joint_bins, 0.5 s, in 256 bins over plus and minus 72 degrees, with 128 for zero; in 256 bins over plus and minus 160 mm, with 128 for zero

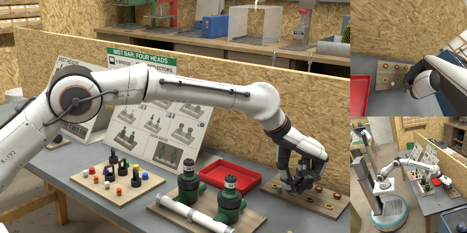R joints 24 43 59 -13 47 -11, 811 -317 62, 0 1 -100, 91 -42 0, 1, tips 21 55 176, 34 78 178, 8 79 178, -14 58 82, -31 59 74. Torso joints 352. Base. Camera 16 -784 581, 59 73 -35, 77 -63 0

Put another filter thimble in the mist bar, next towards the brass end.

119 96 169 129 117 135 0 128 128 128 128 128 128 128 128 128 128 128 128 128 128 128 128 128 128 128
